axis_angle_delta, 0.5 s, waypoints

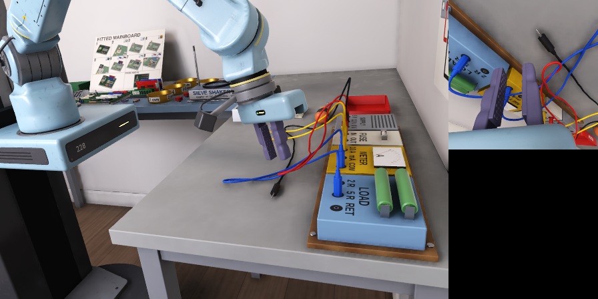R 687 -170 87, 23 -4 -97, -85 48 -22, 19. Base. Camera 814 -680 296, -35 87 -35, 94 33 -12

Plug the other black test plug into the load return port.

position: -1.9 3.9 -0.6; rotation: -0.78 0.44 0.45 34.8
